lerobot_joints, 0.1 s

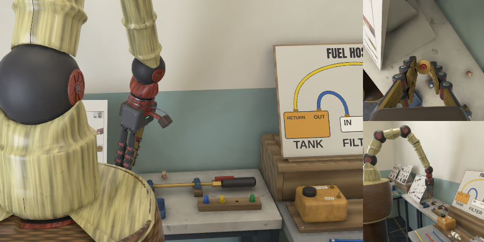R joints 15 29 40 87 38 25 -111, 595 -77 102, 14 23 -96, 87 -49 1, 27. Torso joints 413. Camera -774 -200 748, 93 -1 -36, -2 -100 -1
{"j1.pos": 14.9, "j2.pos": 28.9, "j3.pos": 39.9, "j4.pos": 86.8, "j5.pos": 38.1, "j6.pos": 24.6, "j7.pos": -110.6, "grip.pos": 20, "t1.pos": 412.9}

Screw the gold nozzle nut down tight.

{"j1.pos": 13.2, "j2.pos": 26.5, "j3.pos": 40.6, "j4.pos": 91.6, "j5.pos": 46.4, "j6.pos": 15.5, "j7.pos": -92.1, "grip.pos": 0, "t1.pos": 412.8}
